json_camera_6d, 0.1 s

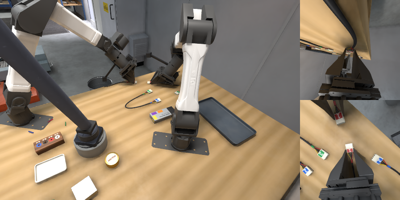R 11 -101 819, -50 63 59, 7 -65 76, 20. L -93 -102 812, 68 55 48, -4 -62 78, 22. Camera 464, 6 -76 -64
{"right": {"position": [0.011, -0.101, 0.819], "rotation": [-0.863, -0.422, -0.277, 0.073, -0.648, 0.759], "gripper": 0.020}, "left": {"position": [-0.093, -0.102, 0.812], "rotation": [-0.729, 0.554, 0.402, -0.045, -0.624, 0.780], "gripper": 0.022}}

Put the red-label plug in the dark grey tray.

{"right": {"position": [0.015, -0.101, 0.820], "rotation": [-0.867, -0.422, -0.264, 0.083, -0.646, 0.759], "gripper": 0.010}, "left": {"position": [-0.097, -0.104, 0.813], "rotation": [-0.734, 0.556, 0.390, -0.055, -0.621, 0.782], "gripper": 0.012}}
